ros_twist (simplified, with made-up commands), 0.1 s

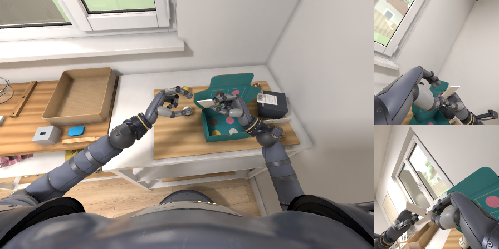R 436 -96 237, 4 100 1, 88 -4 47, 0, tips 15 40 124, 24 53 125, 7 53 125, -10 43 56, -22 42 51. L 413 -4 276, 7 -99 -14, -88 0 -47, 28, tips 15 -25 125, 23 -68 126, 6 -68 125, -10 -40 66, -21 -39 60. Base. Camera 118 0 638, 51 -1 -86, -1 -100 0

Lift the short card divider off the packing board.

right_twist: {linear: {x: 0.000, y: 0.000, z: 0.000}, angular: {x: 0.00, y: 0.00, z: 0.00}}
right_gripper: {position: 0.000}
right_thumb: {thumb_x: 0.000, thumb_y: 0.000, thumb_z: 0.000}
right_index: {index_x: 0.000, index_y: 0.000, index_z: 0.000}
right_middle: {middle_x: 0.000, middle_y: 0.000, middle_z: 0.000}
right_ring: {ring_x: 0.000, ring_y: 0.000, ring_z: 0.000}
right_little: {little_x: 0.000, little_y: 0.000, little_z: 0.000}
left_twist: {linear: {x: 0.001, y: -0.114, z: -0.005}, angular: {x: 0.00, y: 0.00, z: 0.00}}
left_gripper: {position: 0.028}
left_thumb: {thumb_x: 0.000, thumb_y: 0.000, thumb_z: 0.000}
left_index: {index_x: 0.000, index_y: 0.000, index_z: 0.000}
left_middle: {middle_x: 0.000, middle_y: 0.000, middle_z: 0.000}
left_ring: {ring_x: 0.000, ring_y: 0.000, ring_z: 0.000}
left_little: {little_x: 0.000, little_y: 0.000, little_z: 0.000}
cmd_vel: {linear: {x: 0.000, y: 0.000}, angular: {z: 0.00}}
